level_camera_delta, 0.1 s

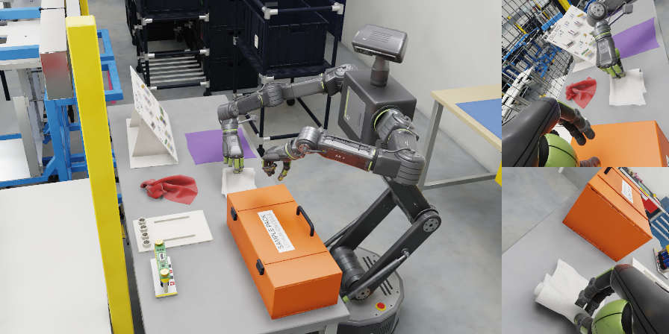R -16 1192 1783, -1 100 0, 24 0 -97, 0, tips 16 42 123, 24 58 125, 6 56 124, -10 43 56, -22 42 51. L 115 1019 1500, -7 100 6, 76 9 -65, 21, tips 15 -29 125, 23 -65 126, 6 -65 125, -10 -40 66, -22 -39 59. Base. Camera 1257, 2 55 83, 100 -3 0

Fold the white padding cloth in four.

R501492497t502515494i499492497m499492496r499500500l500500500 L500500500500500500501t500501500i500500500m499500500r500500500l500500500 B500500500
